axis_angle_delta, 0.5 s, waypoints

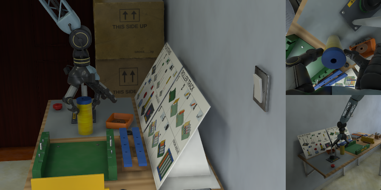R 491 591 98, 1 1 -100, 46 89 1, 55, tips 0 -39 163, 30 124 157, 0 39 168, -30 124 157. Camera 1217 -962 723, -29 90 -32, 95 30 -1

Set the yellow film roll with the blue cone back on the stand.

position: 0.0 0.0 2.1; rotation: -0.27 0.10 0.96 0.2; gripper: 3.7; thumb: 0.0 1.5 -0.3; index: 0.0 -1.5 1.1; middle: 0.0 -2.3 -0.9; ring: 0.0 -1.5 1.1
